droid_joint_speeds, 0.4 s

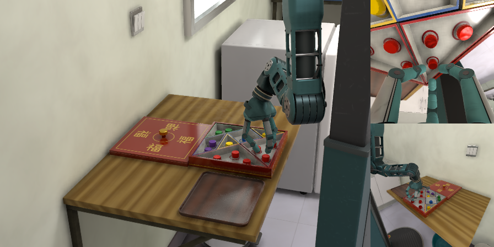R joints 47 -24 121 31 -97 120, 191 -57 58, -27 14 -95, -90 -39 19, 30, tips 0 -24 152, 21 12 152, -20 12 152. Torso joints 804. Base. Camera -495 1176 820, 57 -70 -43, -79 -61 -4

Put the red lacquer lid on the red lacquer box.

[-1.04, 0.20, -0.14, -0.17, 0.16, 0.85, 0.79, 0.000, 0.000, 0.000, 0.000, 0.000, 0.000, -0.003, 0.002, 0.000, 0.000, 0.000, 0.000, 0.000]
